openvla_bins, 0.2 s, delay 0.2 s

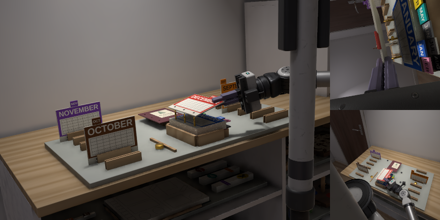R 152 -24 1200, -95 29 -7, 26 90 35, 2. Base. Camera 418, -8 -96 -26

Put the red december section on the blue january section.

129 135 129 128 128 128 0 128 128 128
